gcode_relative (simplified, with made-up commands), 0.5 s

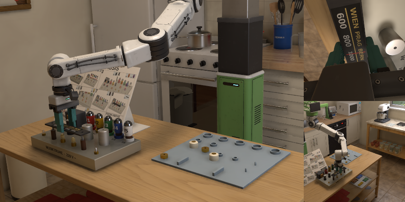R 876 -139 112, 0 0 -100, -100 2 0, 43. Base. Camera 1754 1078 608, -71 -65 -27, -66 75 -5

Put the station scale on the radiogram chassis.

G91 G1 X0.0 Y-0.2 Z-13.0 A0.0 B0.0 C0.0 S35.0
